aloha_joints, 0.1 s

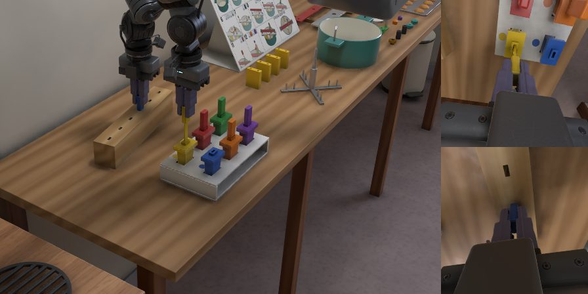R joints 68 -22 -138 19 -54 27 52, 553 24 100, 0 0 -100, 99 12 0, 11. L joints 89 30 -124 118 -58 -17 80, 339 146 189, 0 -1 -100, -100 5 0, 11. Torso joints 744. Base. Camera -379 1350 969, 39 -75 -53, -88 -48 4
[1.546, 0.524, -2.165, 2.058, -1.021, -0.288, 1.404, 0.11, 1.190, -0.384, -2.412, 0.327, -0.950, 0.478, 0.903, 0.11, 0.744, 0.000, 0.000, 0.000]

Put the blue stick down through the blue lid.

[1.525, 0.518, -2.170, 2.038, -1.008, -0.300, 1.389, 0.00, 1.191, -0.382, -2.407, 0.330, -0.952, 0.474, 0.901, 0.00, 0.744, 0.000, 0.000, 0.000]
